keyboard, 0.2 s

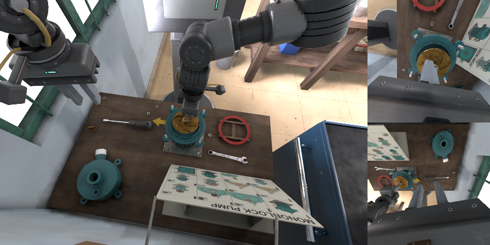R -203 317 214, 0 100 0, -100 0 -7, 28. L 33 561 319, 0 100 0, -16 0 -99, 0. Base. Camera 758, 1 89 45, 100 -1 0

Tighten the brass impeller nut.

L> a1 s5
